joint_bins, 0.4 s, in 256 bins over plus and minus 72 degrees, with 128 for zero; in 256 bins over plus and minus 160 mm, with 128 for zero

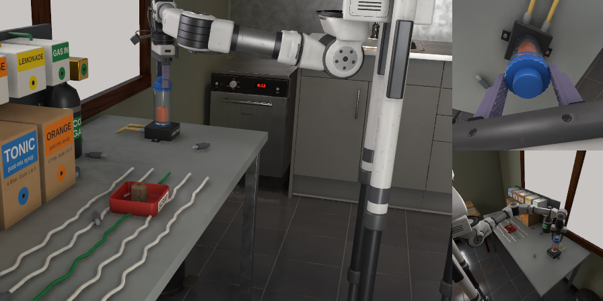R joints -17 97 88 83 83 92 83, 765 -248 176, 0 0 -100, 50 -87 1, 55. Torso joints 630. Base. Camera 270 1542 547, 15 -94 -30, -98 -17 4

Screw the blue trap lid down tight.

128 126 126 128 130 130 211 103 128 128 128 128
